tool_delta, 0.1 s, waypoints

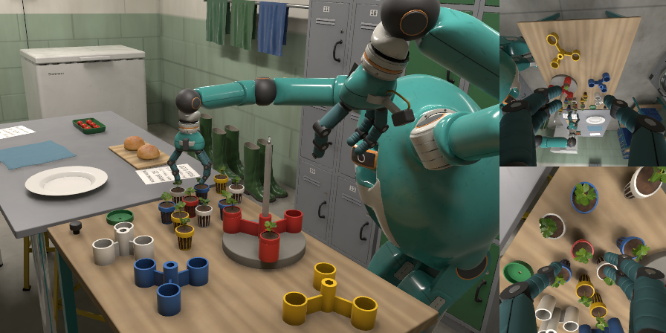R -162 548 1352, 1 100 -1, 99 -1 -16, 62, tips 0 -40 145, 12 39 147, -12 39 147. L 152 234 731, -23 90 37, -85 0 -52, 61, tips 0 40 146, 12 -38 147, -12 -39 147. Base. Camera 675, 1 35 94, 100 -3 0

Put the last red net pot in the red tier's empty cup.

R500499529500500500493t500504500i500497500m500497500 L499500500500500501501t500501500i500501500m500499500 B500500500
